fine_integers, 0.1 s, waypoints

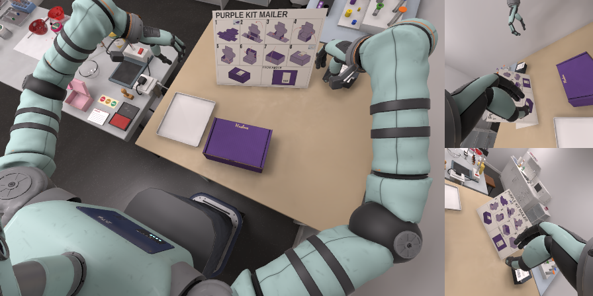R 624 -252 1172, 6 5 -100, 77 64 7, 28, tips 13 19 104, 18 59 105, 4 60 105. L 526 149 1169, 4 -6 -100, -64 77 -7, 19, tips 13 -25 103, 18 -55 104, 3 -59 105. Base. Camera 223 -221 1623, 24 25 -94, 43 -89 -13
62408,-25228,117213,13178,28146,1016,2817,1286,1878,10445,1775,5948,10512,357,5962,10537,52607,14944,116913,-10566,29327,-1077,1882,1312,-2539,10321,1752,-5457,10443,324,-5905,10471,0,0,0

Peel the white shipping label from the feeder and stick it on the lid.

62564,-25105,116850,13029,28143,1188,2855,1290,1812,10477,1774,5998,10558,355,5925,10491,52763,15072,116527,-10647,29343,-1092,2456,1305,-2082,10398,1770,-5779,10491,324,-5885,10552,41,4,5
